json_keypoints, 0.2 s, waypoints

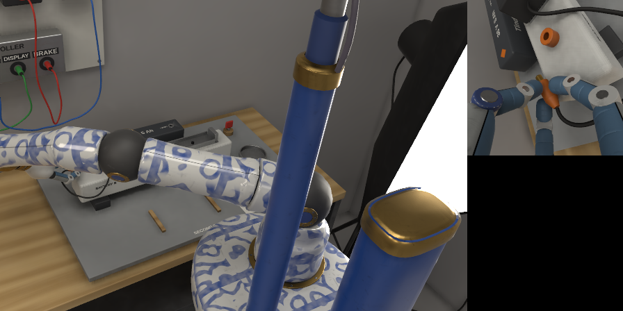R 554 297 938, 29 -74 -60, -23 56 -80, 12, tips 0 -12 146, 14 5 146, -14 7 147. Base. Camera -475 548 1797, 65 -46 -61, -50 -86 11
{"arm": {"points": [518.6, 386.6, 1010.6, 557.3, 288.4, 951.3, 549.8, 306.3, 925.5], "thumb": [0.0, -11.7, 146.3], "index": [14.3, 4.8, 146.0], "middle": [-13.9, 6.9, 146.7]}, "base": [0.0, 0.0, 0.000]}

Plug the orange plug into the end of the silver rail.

{"arm": {"points": [518.7, 386.7, 1011.4, 555.9, 292.0, 947.1, 551.3, 303.1, 931.1], "thumb": [0.0, -5.4, 142.9], "index": [4.6, 3.3, 141.8], "middle": [-3.7, 2.5, 141.6]}, "base": [0.1, 0.1, 0.000]}
